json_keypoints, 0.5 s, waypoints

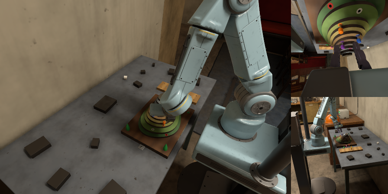R 334 170 920, 24 -44 -86, 87 50 -2, 31. Base. Camera 164 674 1445, 37 -67 -64, -85 -52 5
{"arm": {"points": [305.1, 222.8, 1023.9, 312.0, 156.8, 920.7, 356.0, 182.3, 919.9]}, "base": [0.0, 0.0, 0.000]}

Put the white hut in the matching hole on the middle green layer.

{"arm": {"points": [378.4, 172.1, 1061.6, 380.9, 112.1, 954.6, 425.3, 137.0, 953.8]}}
